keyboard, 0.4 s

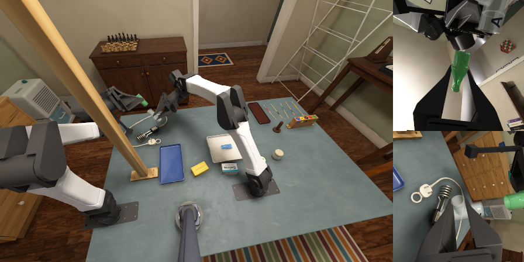R -186 467 467, -80 49 -35, -56 -82 14, 20. L -241 388 486, 79 -17 59, -48 43 77, 22. Camera 640, 0 78 63, 100 0 0

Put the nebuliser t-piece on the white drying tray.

R> a3 r11 w1 i1 q1 j3 x10 L> a1 f5 w1 k1 q1 l1 x10
